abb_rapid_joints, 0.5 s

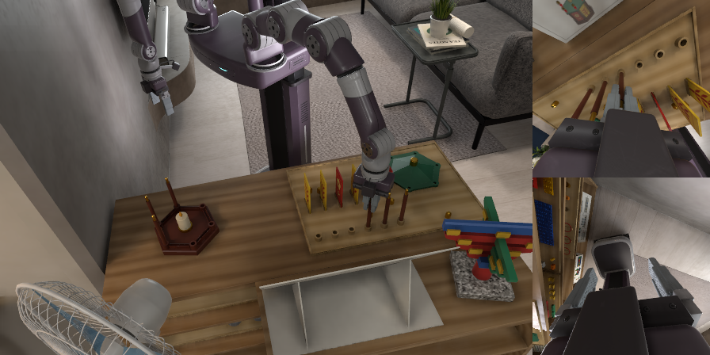R joints -13 27 29 122 1 1 13, 329 -117 170, 0 -1 -100, 0 -100 1, 94. L joints 83 65 10 69 1 37 -63, 128 693 116, 0 0 -100, 35 -94 0, 11. Torso joints 781. Base. Camera 769 1152 996, -40 -60 -70, -77 63 -10
T_ROB_R: MoveAbsJ [-13.5,27.2,29.3,122.0,0.9,0.7,12.5], vmax, fine, tool0;
T_ROB_R: g_MoveTo 94.0;
T_ROB_L: MoveAbsJ [83.2,64.8,9.5,68.5,0.7,36.5,-63.1], vmax, fine, tool0;
T_ROB_L: g_MoveTo 10.6;
Set_torso [780.6];
Set_base [0.0,0.0,0.0];

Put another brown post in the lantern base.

T_ROB_R: MoveAbsJ [-13.4,27.2,29.4,121.9,1.0,0.9,12.4], vmax, fine, tool0;
T_ROB_L: MoveAbsJ [80.3,53.6,11.6,78.4,0.1,35.9,-60.3], vmax, fine, tool0;
T_ROB_L: g_MoveTo 0.0;
